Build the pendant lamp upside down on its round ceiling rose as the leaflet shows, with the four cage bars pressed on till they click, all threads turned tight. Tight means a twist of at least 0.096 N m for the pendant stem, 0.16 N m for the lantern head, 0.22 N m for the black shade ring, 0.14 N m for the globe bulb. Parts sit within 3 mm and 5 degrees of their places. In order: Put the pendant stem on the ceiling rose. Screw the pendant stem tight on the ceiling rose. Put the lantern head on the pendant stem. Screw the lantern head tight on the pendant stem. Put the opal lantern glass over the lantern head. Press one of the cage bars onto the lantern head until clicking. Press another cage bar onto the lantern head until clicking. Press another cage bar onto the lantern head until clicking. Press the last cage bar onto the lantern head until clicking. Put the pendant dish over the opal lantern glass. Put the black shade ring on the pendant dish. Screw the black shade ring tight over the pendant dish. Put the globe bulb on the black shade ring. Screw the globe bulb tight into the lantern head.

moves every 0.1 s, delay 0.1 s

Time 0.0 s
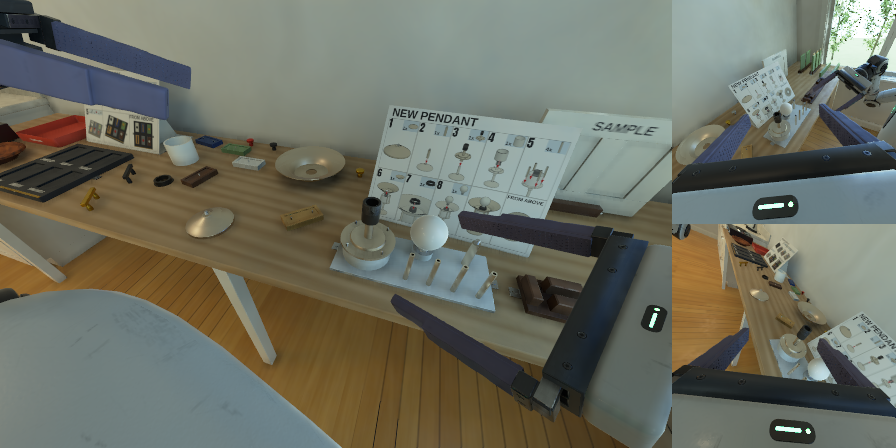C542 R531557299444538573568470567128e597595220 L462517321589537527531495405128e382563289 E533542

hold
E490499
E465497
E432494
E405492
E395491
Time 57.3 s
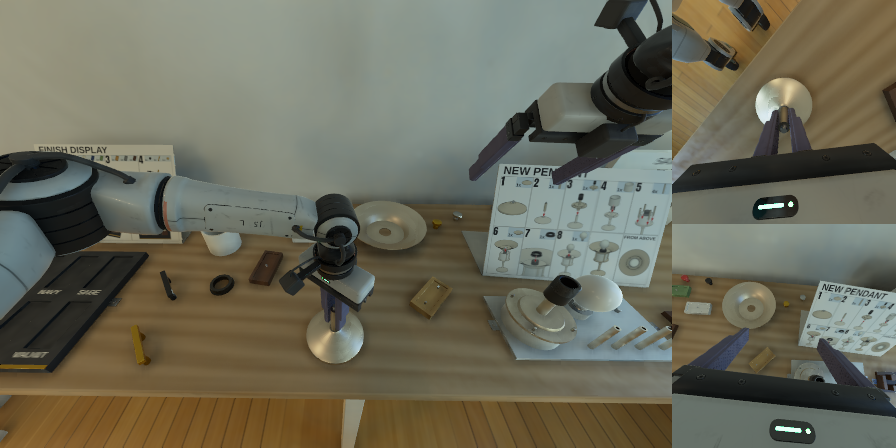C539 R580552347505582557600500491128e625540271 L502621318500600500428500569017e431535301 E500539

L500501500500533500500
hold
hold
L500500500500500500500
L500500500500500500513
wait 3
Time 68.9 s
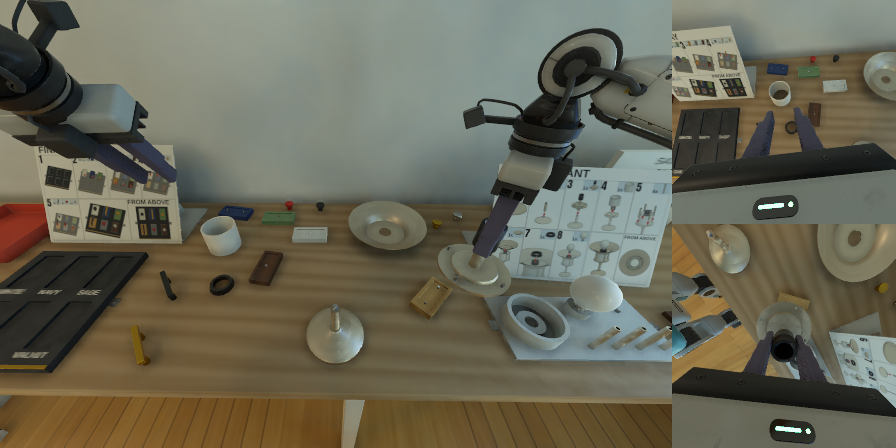C539 R565576329501600500555500584040e617528279 L424552347494582557600500510037e377513256 E500539

R446486506500452501500e463486525
R446487506500452500500e460485522
R448488505500454500500e459483518
R452490503501459501500e463489515
R460498496501475501500e474496510
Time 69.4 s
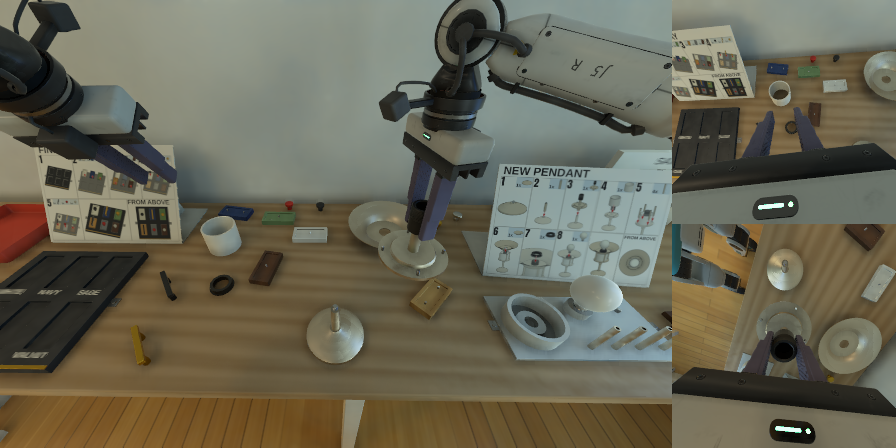C539 R533568333501600499461501592040e592518293 L424553347494582557600500510037e377513256 E500539

R471505491
R485505493500499500500
R495501497
hold
hold
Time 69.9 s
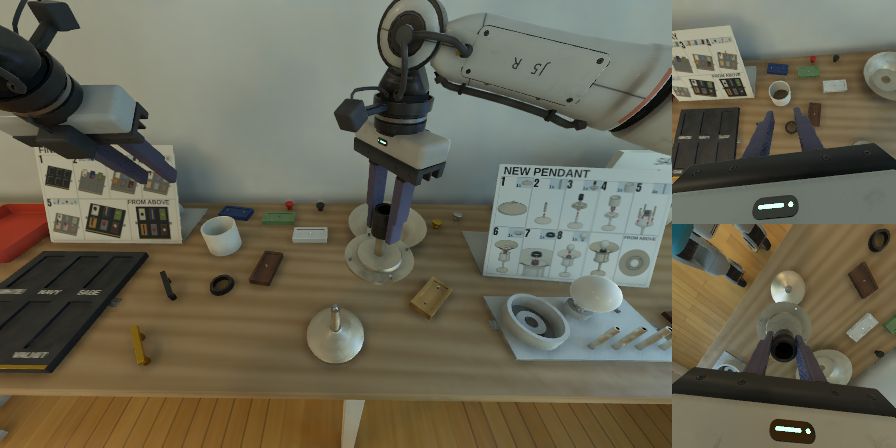C539 R522570330500600500448500585040e587518295 L424553347494582557600500510037e377514256 E500539

R489502494500491500500
R478505487500483500500
R474506484500480500500
R475506485500479500500
R475506485500479500500
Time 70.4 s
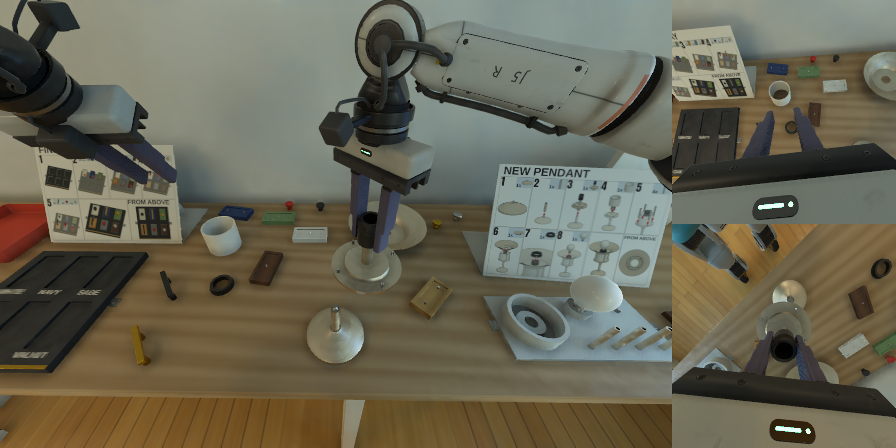C539 R515572326500600500432500573040e583519297 L424553347494582557600500510037e377514256 E500539

R475506485500480500500
R478508486500483501500
R483511489500486501500
R491511494500492500500
R497510498
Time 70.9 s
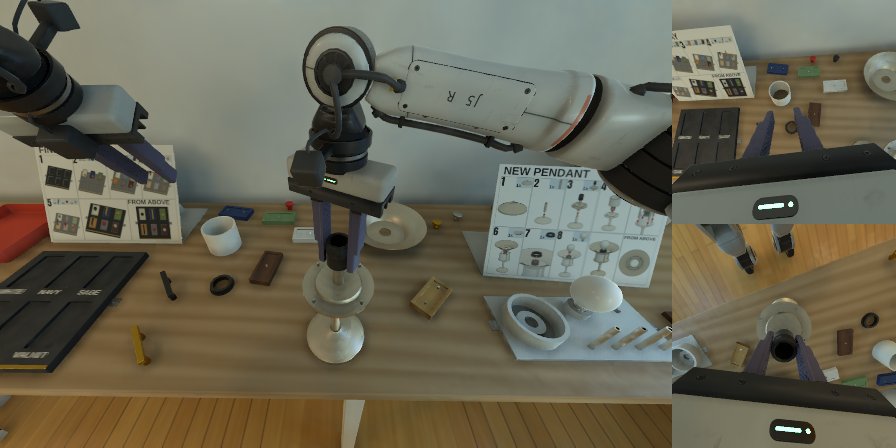C539 R503577318500600500411500545040e575521299 L424553347494582557600500510037e377514256 E500539

R500509500
R501508500
R500507500
R500506500
hold
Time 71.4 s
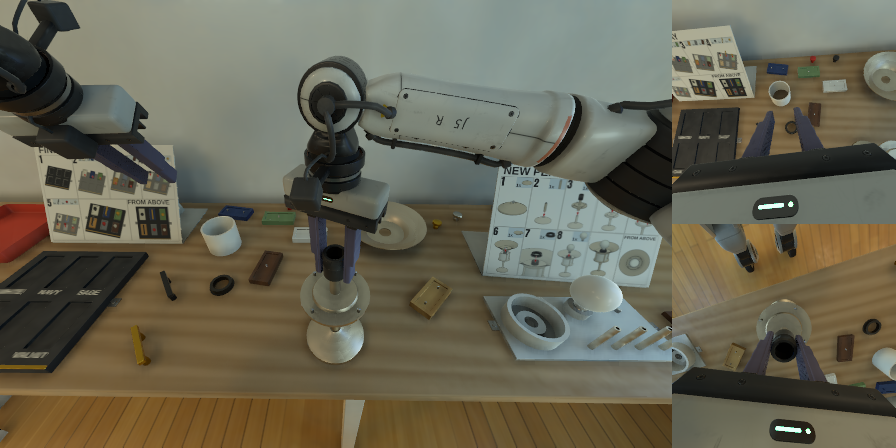C539 R502582318500600500410500543040e574524300 L424553347494582557600500510037e376514256 E500539

hold
hold
R500503499500521500500
R500502499500542500500
R500502499500550500500
R500502499500551500500e501492498 L500500500
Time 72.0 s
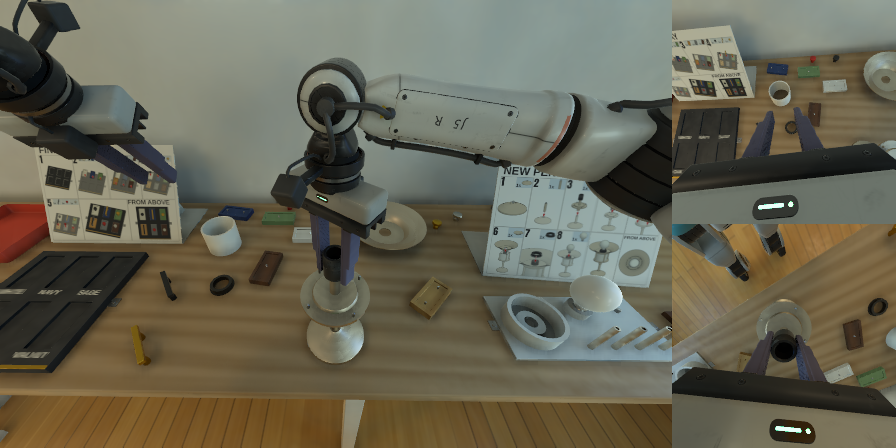C539 R502582318500600500434500575040e574523300 L424553347494582557600500510037e377514256 E500539

R500502499500551500500
R500502499500551500500
R500502499500551500500
R500502499500551500500
R500502499500551500500
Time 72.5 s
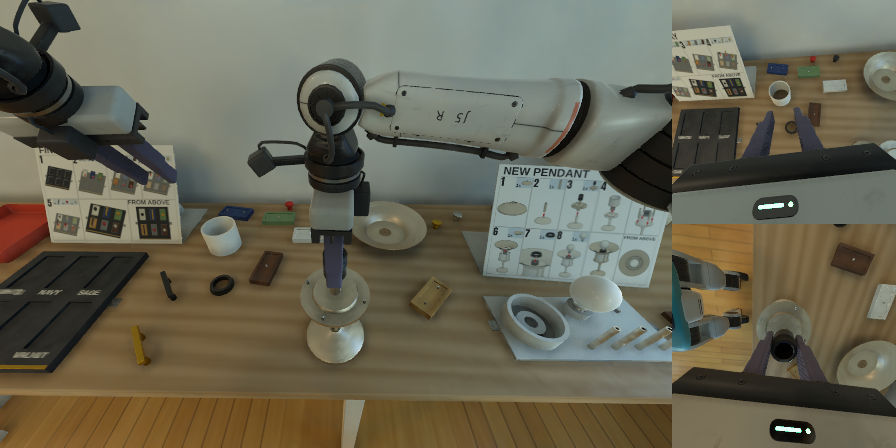C539 R502582318500600500515500599040e574520299 L424553347494582557600500510037e377514256 E500539

R500502499500551500500e500491497
R500502499500550500500
R500502499500550500500
R500502499500551500500
R500502499500551500500
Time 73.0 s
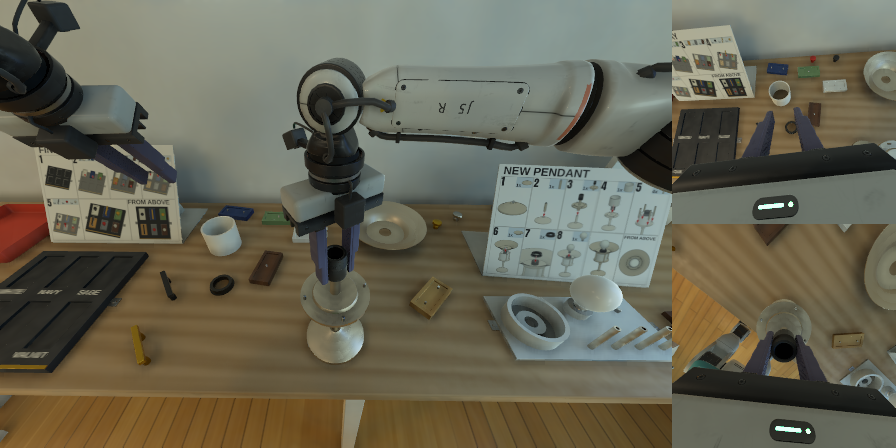C539 R502582318500600500589500545040e574515298 L424553347494582557600500510037e377514256 E500539

R500502499500551500500
R500502499500551500500e498489496
R500502499500551500500
R500502499500551500500
R500502499500550500500
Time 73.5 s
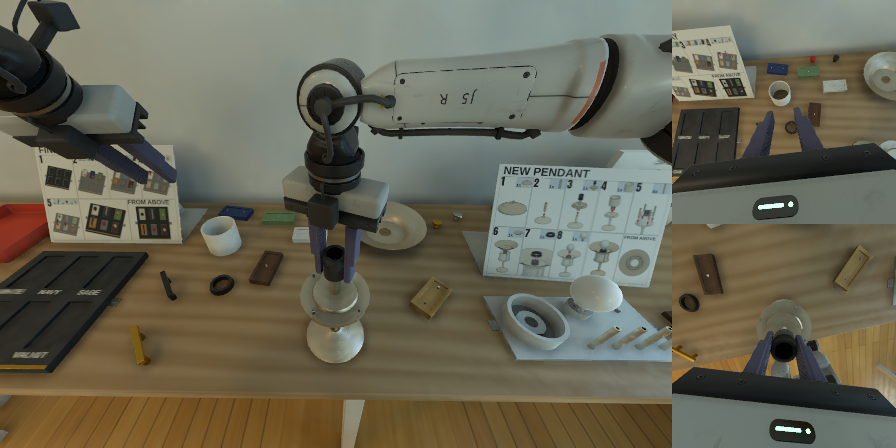C539 R502582318500600500583500444040e573509295 L424553347494582557600500510037e377514256 E500539

R500502499500550500500
R500501499500551500500
R500500500500547500500
R500499499500529500500
R500499499500510500500
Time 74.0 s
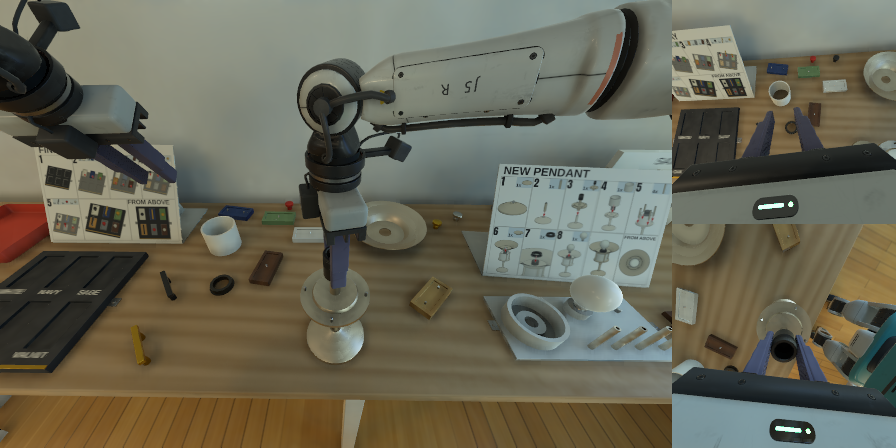C539 R502582318500600500514500401040e572504293 L424553347494582557600500510037e377514256 E500539

hold
hold
R500500500500500500514
hold
hold
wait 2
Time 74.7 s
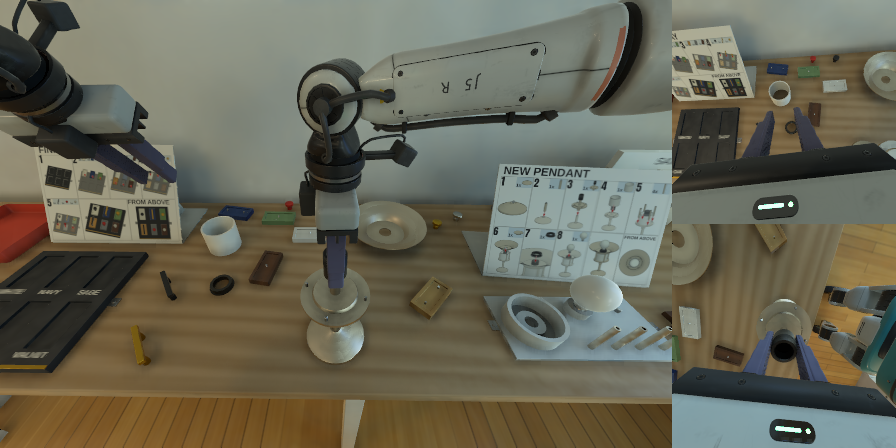C539 R502582318500600500505500400050e572504293 L424552347494582557600500510037e377514256 E500539

R500500500
R500500500500488500500
R500500500500466500500
R500500500500450500500
R500500501500446500500e502509504
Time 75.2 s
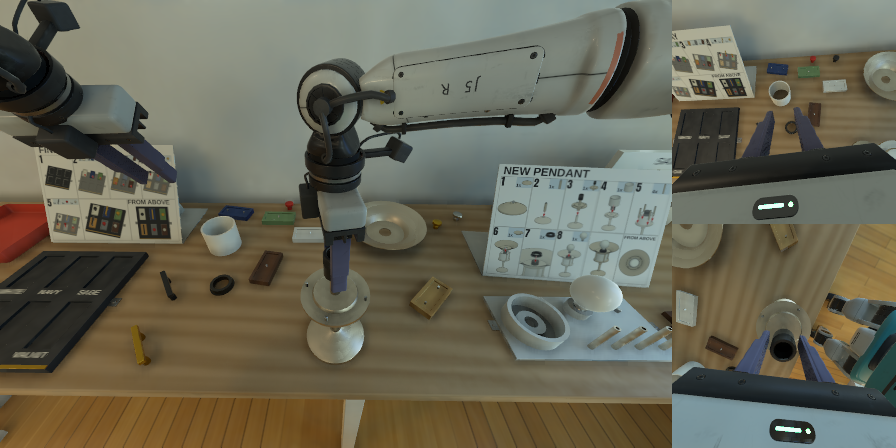C539 R502582318500600500528500404054e573505294 L424553347494582557600500510037e377514256 E500539

R500500500500445500500
R500500500500445500500
R500501500500445500500
R500500500501446500500
R500500500501446500500
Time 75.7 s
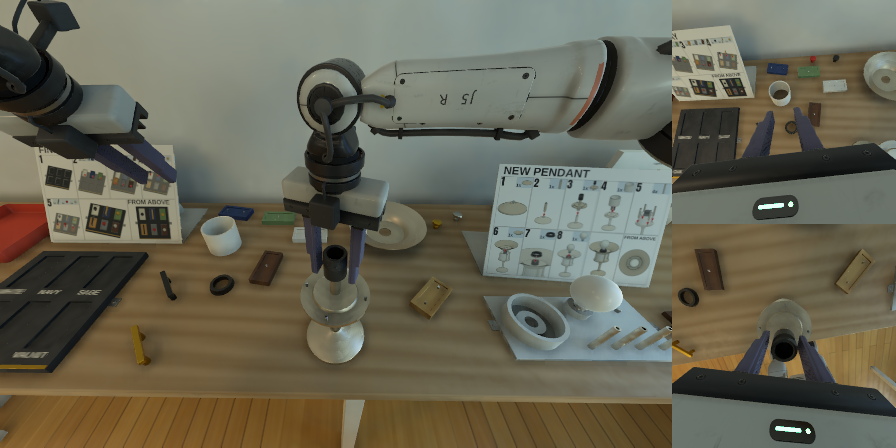C539 R502582318500600499597500476054e574511296 L424552347494582557600500510037e377514256 E500539

R500500500500445500500
R500500500500445500500
R500500500500445500500
R500500500500445500500
R500500500500446500500e500506502
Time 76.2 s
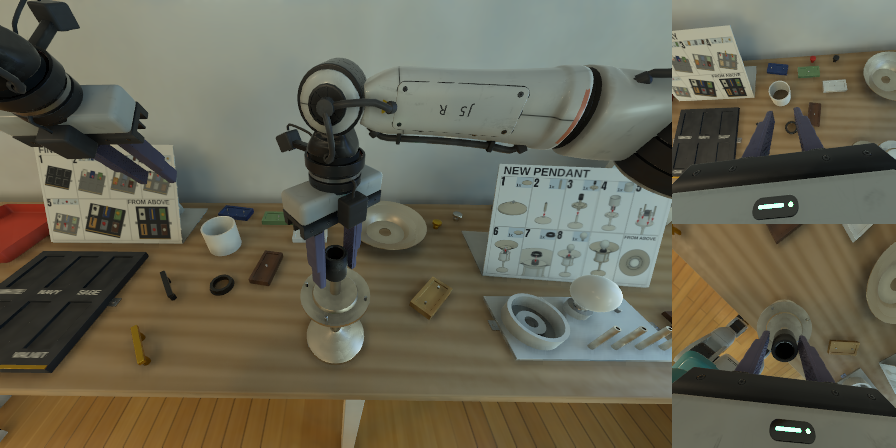C539 R502582318500600500570500571054e575517298 L424552347494582557600500510037e377514256 E500539

R500501500500446500500
R500500500500445500500
R500500500500445500500
R500500500500445500500
R500501500500445500500
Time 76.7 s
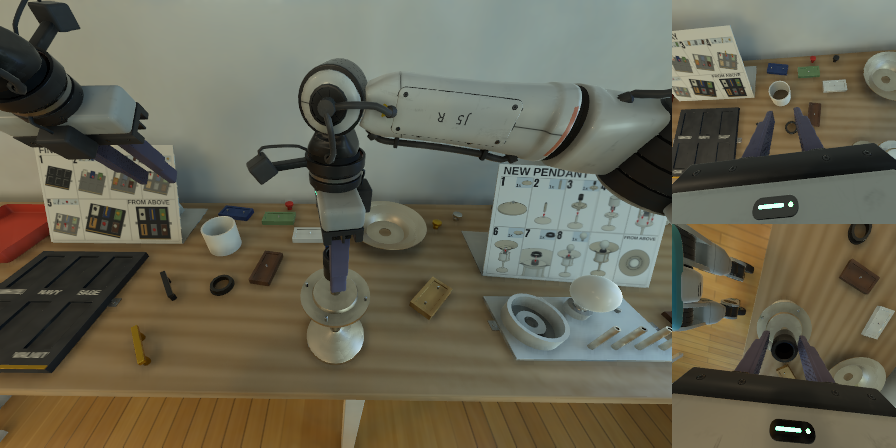C539 R502582318500600500474500597054e575522299 L424553347494582557600500510037e377514256 E500539

R500500500500446500500
R500500500500446499500
R499500500500445500500e497502501
R500500500500445500500
R501500500500445500500
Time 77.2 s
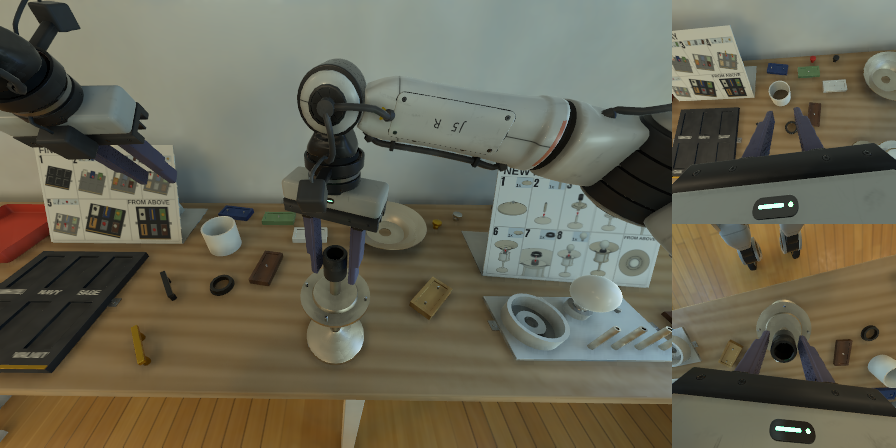C539 R502582318500600500401500517054e574525300 L424553347494582557600500510037e377514256 E500539

R500500500500445500500
R499500500501446500500
R500500500501446500500
R500500500500445500500
R500500500500457500500
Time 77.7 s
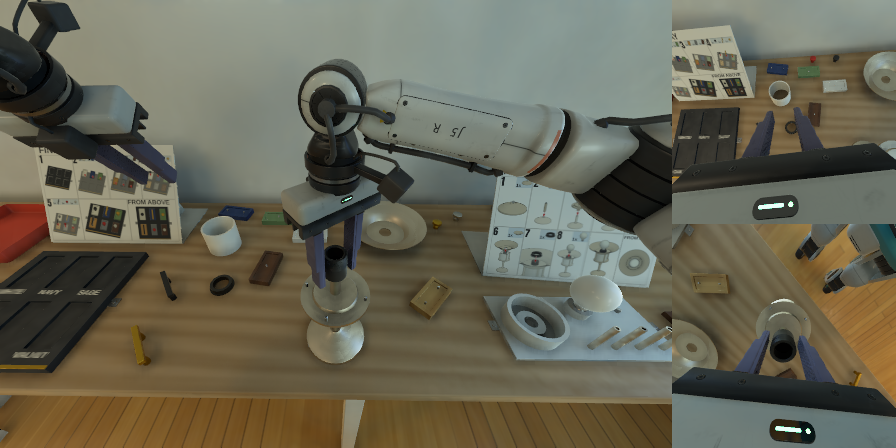C539 R502582318500600500428500431054e574528301 L424553347494582557600500510037e377514256 E500539

R500500500500480499500
hold
R500500500500500500500
hold
hold
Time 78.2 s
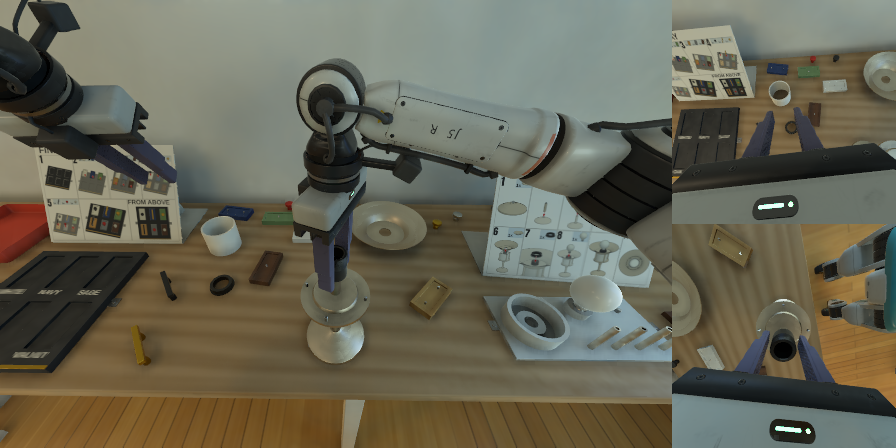C539 R502582318500600500460500409054e574529301 L424553347494582557600500510037e377514256 E500539

R501501501
R501501501500500500460
R501500501500500500460
R500500500500500500460
R500500500500500500460
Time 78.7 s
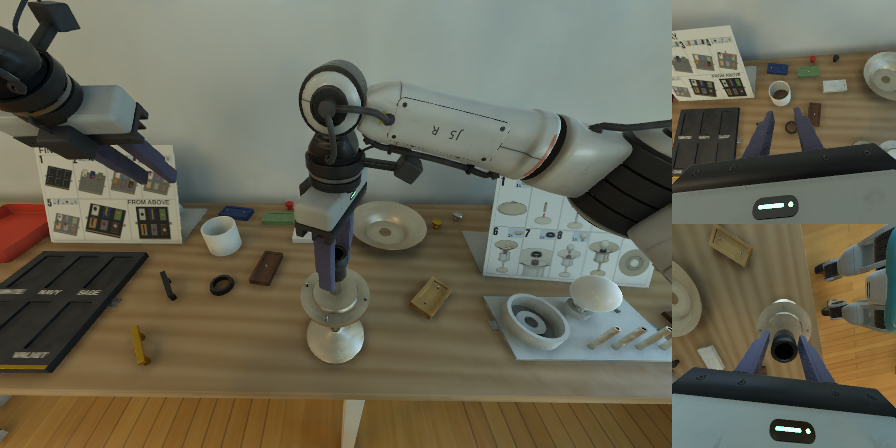C539 R502582318500600500460500409048e574529301 L424553347494582557600500510037e377514256 E500539

R500500500500500500490
R500500500500500500490
R500501500500513500490
R500502500500535500500
R500503500500550500500
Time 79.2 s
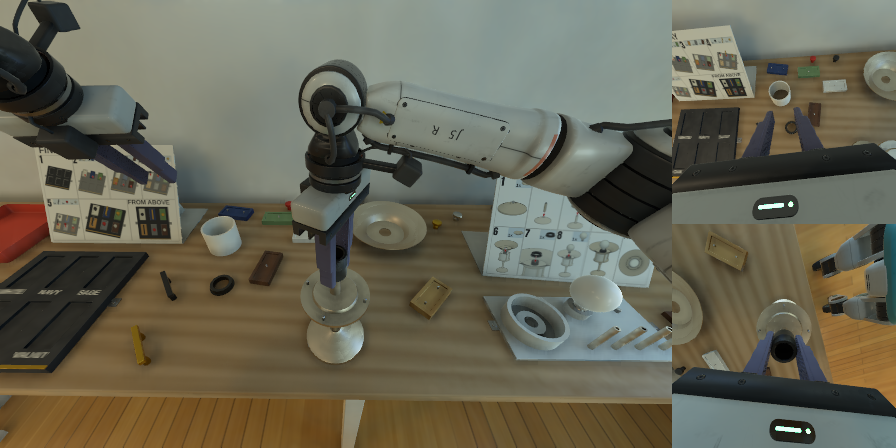C539 R502582318500600500439500421039e574529301 L424553347494582557600500510037e377514256 E500539

R500503500500554500500
R500503501500555500500e501495499
R500503501500555500500
R500503500500555500500
R500503500500555500500
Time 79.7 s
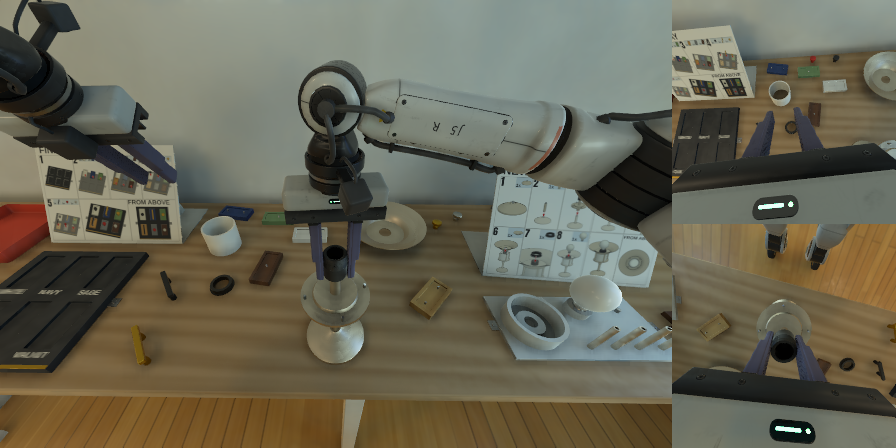C539 R502582318500600500400500502039e574527301 L424553347494582557600500510037e377514256 E500539

R500503501500555500500
R500503501500555500500e502492498
R500503500500555500500
R500503500500555500500
R500503500500555500500
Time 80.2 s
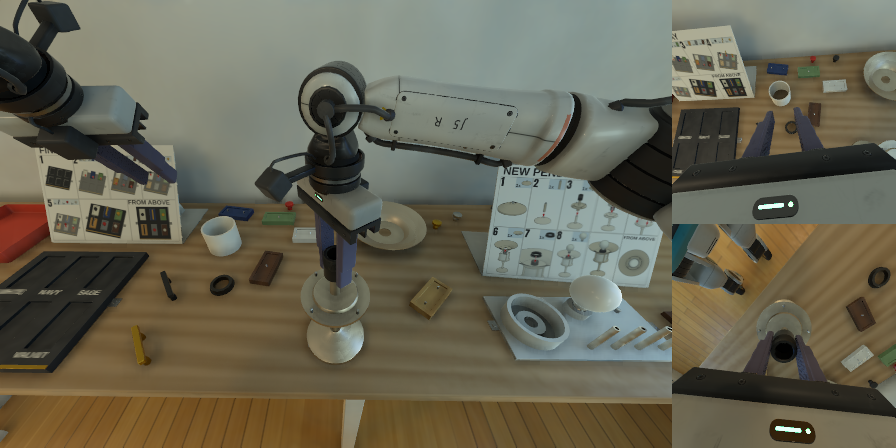C539 R502583318500600500451500587039e574523300 L424553347494582557600500510037e377514256 E500539

R500503500500555500500
R500503500500555500500
R500503500500555500500
R500503500500555500500
R500503500500555500500e501491497
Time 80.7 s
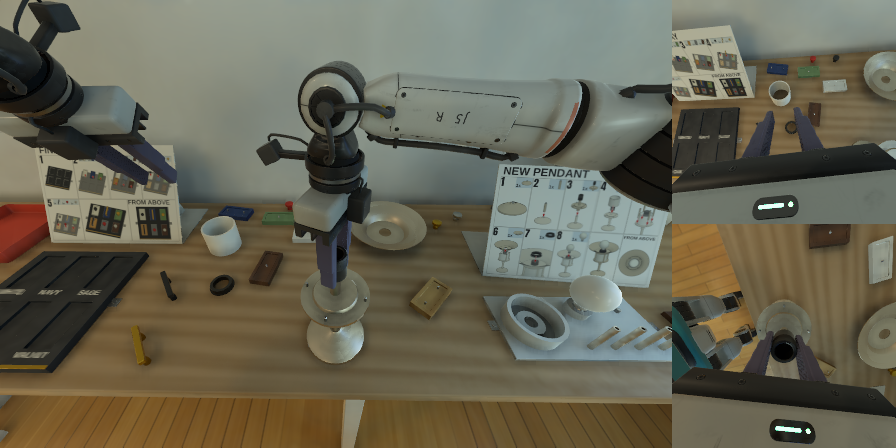C539 R502583318500600500551500586039e574520299 L424553347494582557600500510037e377514256 E500539

R500503500500555500500
R500503500500555500500
R500503500500555500500
R500503500500555500500
R500503500500555500500
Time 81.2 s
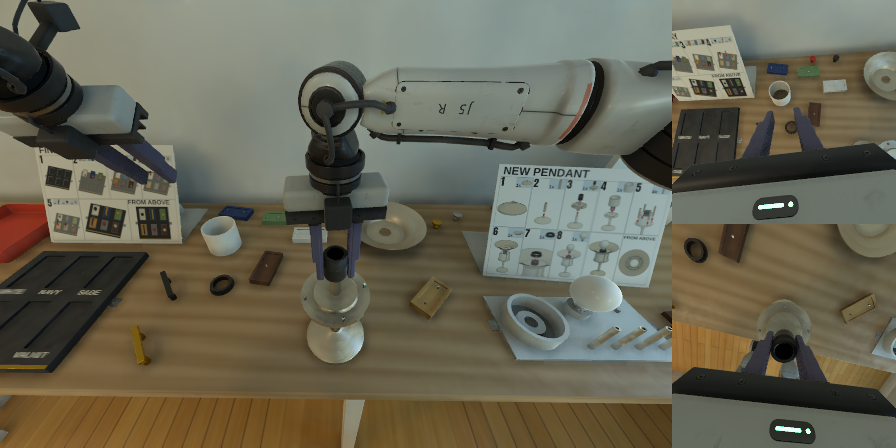C539 R502583318500600500600500500039e574515298 L424553347494582557600500510037e377514256 E500539

R500503500500556500500e499488495
R500503500500555500500
R500503500500555500500
R500502500500555500500
R500501500500555500500
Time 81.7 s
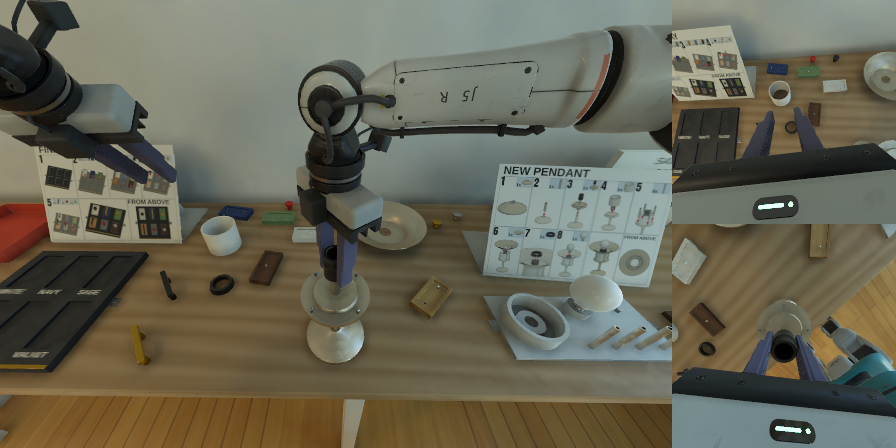C539 R502582318500600500550500413039e573509295 L424552347494582557600500510037e377514256 E500539

R500500500500543500500
R500500500500520500500
R500500500500505500500
hold
hold
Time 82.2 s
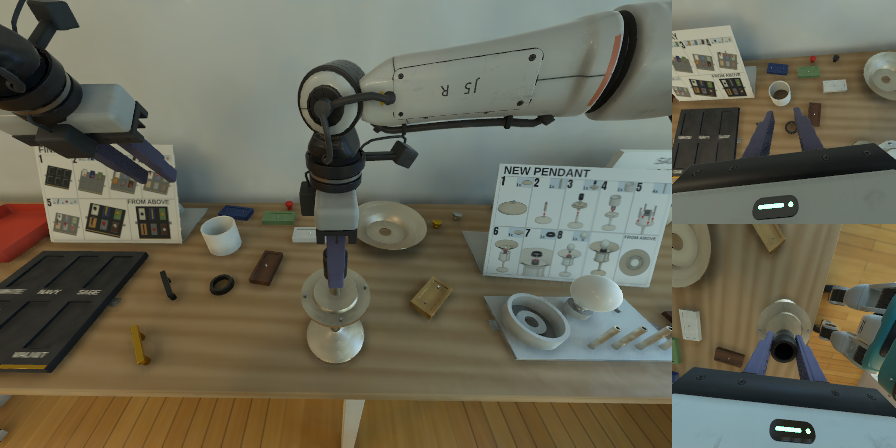C539 R502582318500600500502500400039e573505294 L424552347494582557600500510037e377514256 E500539

R500500500500500500514
hold
hold
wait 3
R500500500500487500500
R500500500500465500500
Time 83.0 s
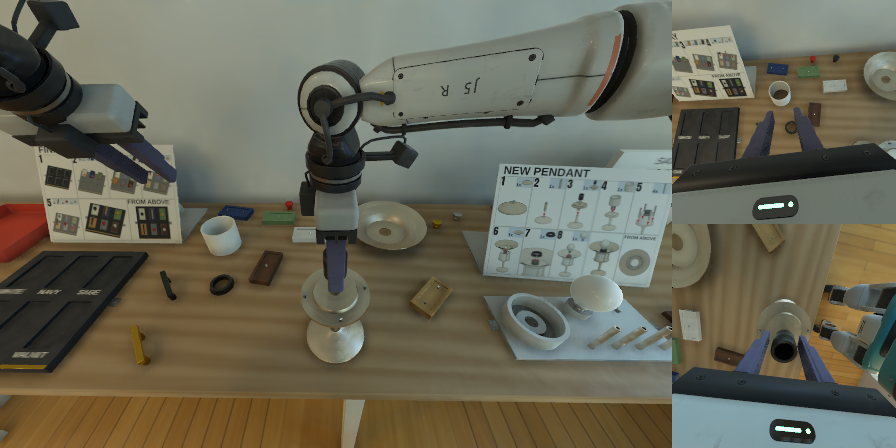C539 R502582318500600500502500400053e572505294 L424552347494582557600500510037e377513256 E500539

R500500500500450500500
R500500500500446500500
R500500500500445500500
R500501500500445500500
R500501500500445500500
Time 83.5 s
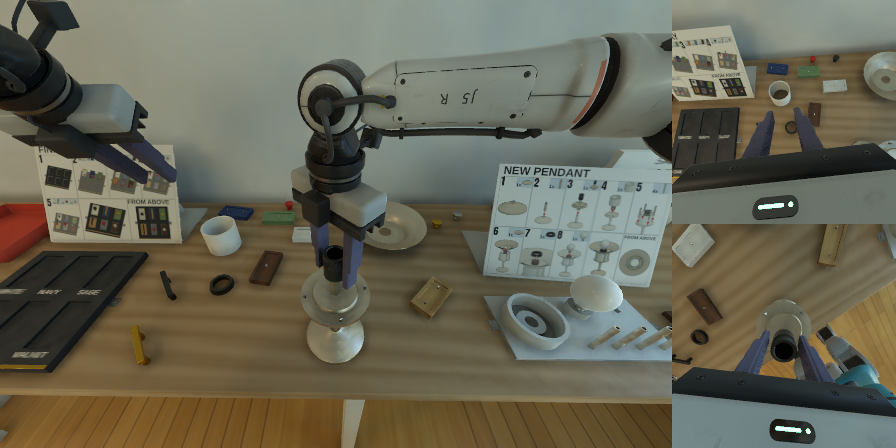C539 R502582318500600500578500437053e574511296 L424552347494582557600500510037e377514256 E500539

R500500500500445500500e501507503
R500500500501445500500
R500500500500445500500
R500501500500446500500
R499500500500446500500
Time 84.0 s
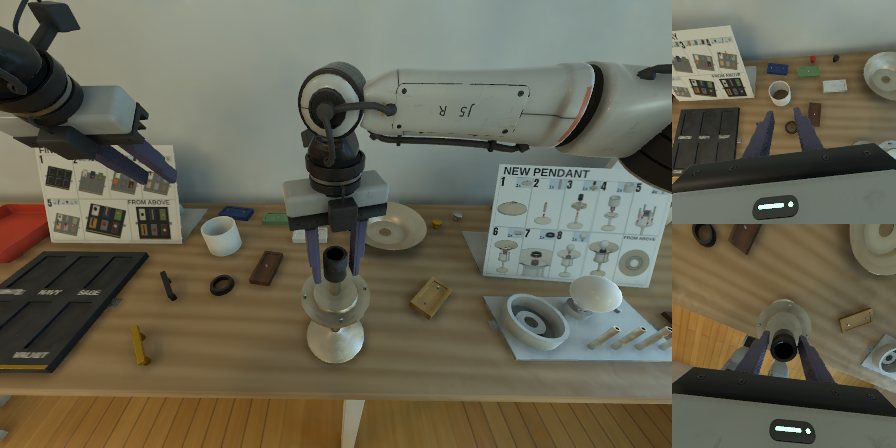C539 R502583318500600500593500536053e574516298 L424553347494582557600500510037e377514256 E500539

R500500500500445500500
R500500500500445500500
R500500500500445500500
R500500500500445500500
R500500500500445500500
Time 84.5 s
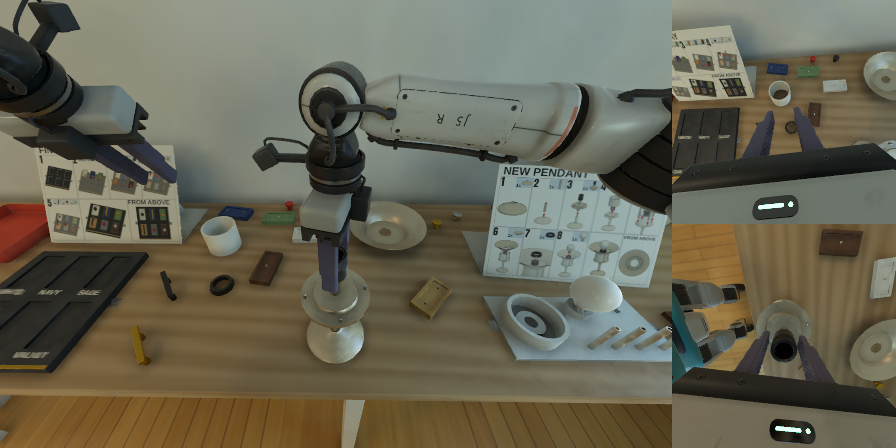C539 R502583318500600500517500599053e575521299 L424553347494582557600500510037e376514256 E500539

R500500500500445500500e500504501
R500500500500445500500
R500500500500445500500
R500500500500445500500
R500500500500445500500
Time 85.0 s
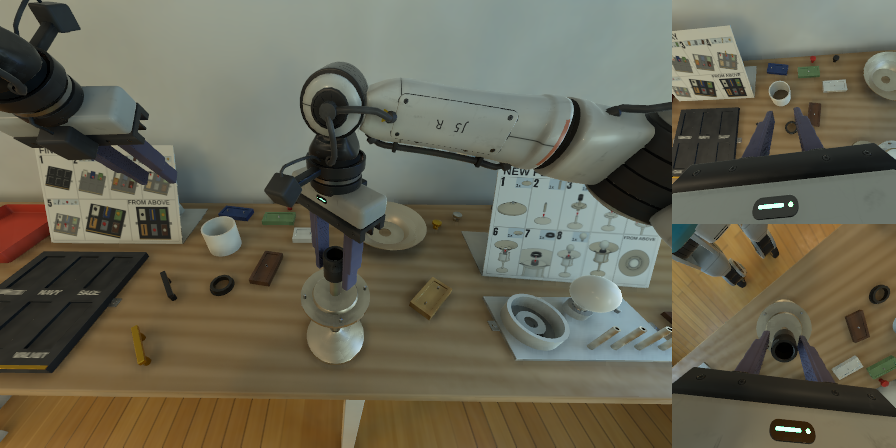C539 R502583318500600500423500564053e575525300 L424553347494582557600500510037e377514256 E500539

R500501500500445499500
R500500500501446500500
R500500500500446500500
R500500500500445499500
R499500500500445500500
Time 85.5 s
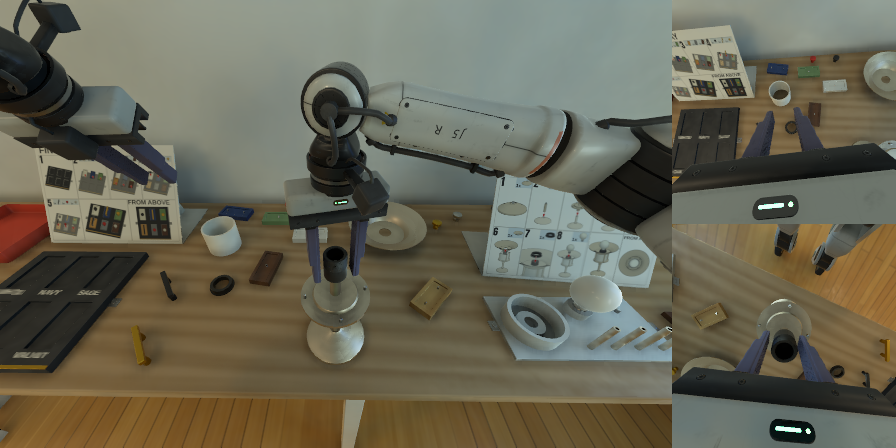C539 R502583318500600500406500466053e574528301 L424553347494582557600500510037e377514256 E500539

R500500500500445500500
R501500500501457500500
R500500500500480500500
R500500500500495500500
hold
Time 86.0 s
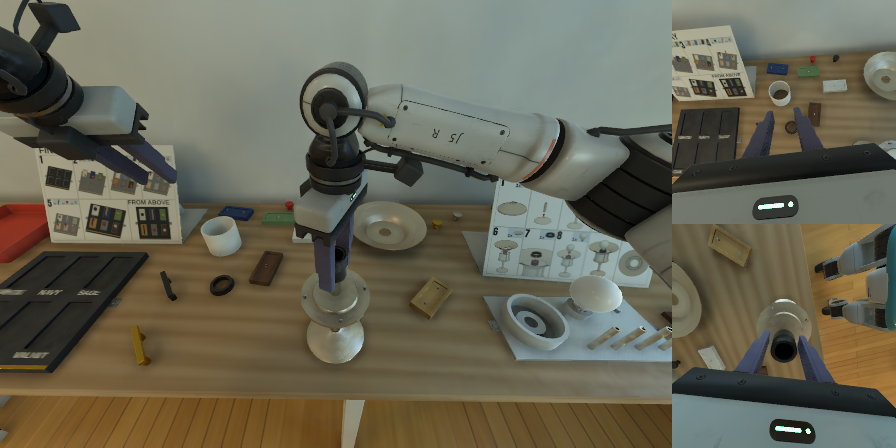C539 R502583318500600500459500409053e574530301 L424553347494582557600500510037e376514256 E500539

hold
R500500500500501500460
R500500500500501500460
R500500500500500500460
hold
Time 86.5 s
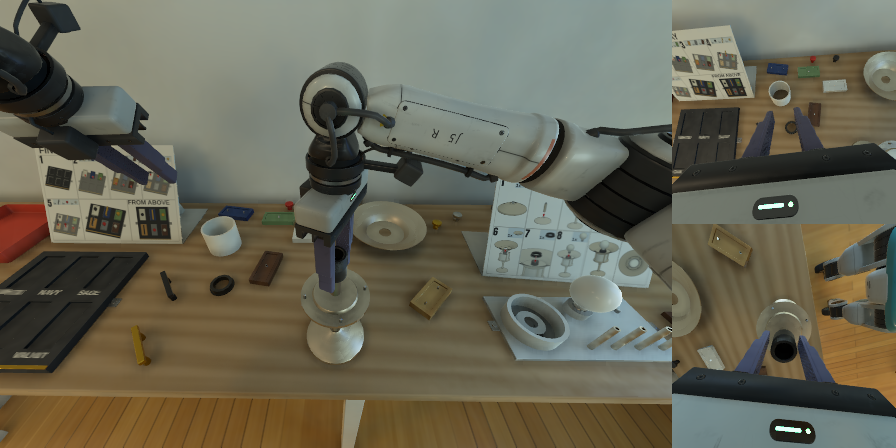C539 R502583318500600500459500409048e574530301 L424553347494582557600500510037e377514256 E500539

R500500500500500500461
hold
R500501500500512500500
R500502500500535500500e501495499
R500503500500550500500
R500503500500554500500
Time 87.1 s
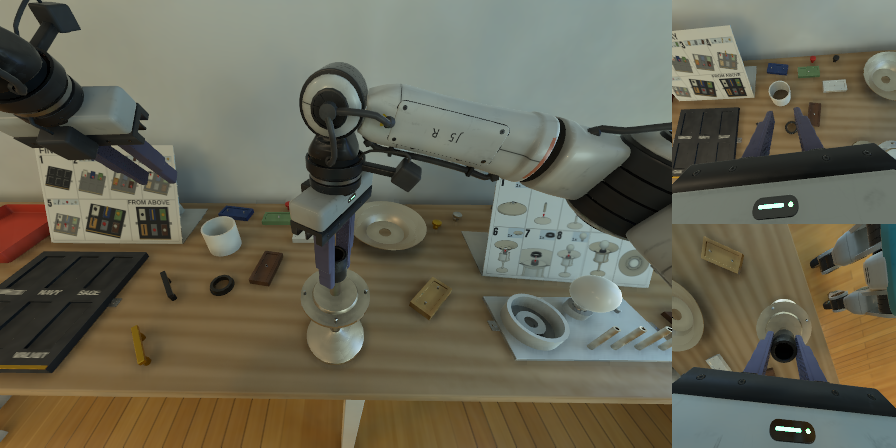C539 R502583318500600500439500421039e574529301 L424553347494582557600500510037e376514256 E500539

R500503500500555500500
R500503500500555500500
R500503500500555500500
R500503500500555500500
R500503500500555500500
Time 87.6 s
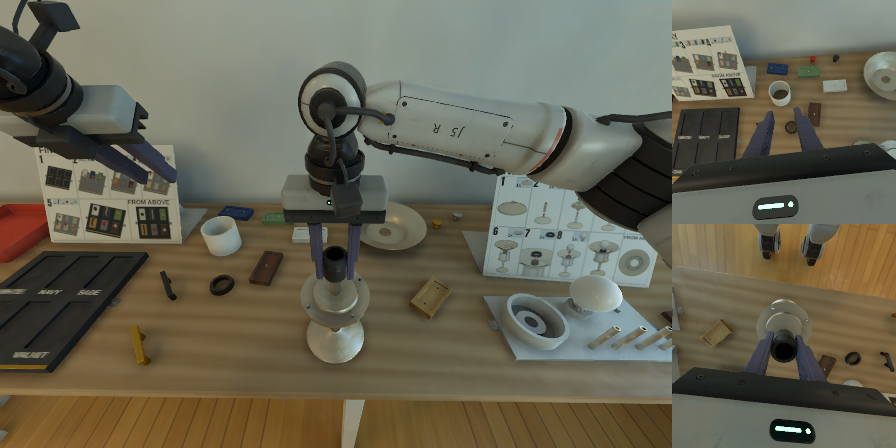C539 R502583318500600500401500512039e574527301 L424553347494582557600500510037e377514256 E500539

R500503500500556500500e502493498
R500503500500556500500
R500503500500555501500
R500503500500555501500
R500503500500555500500
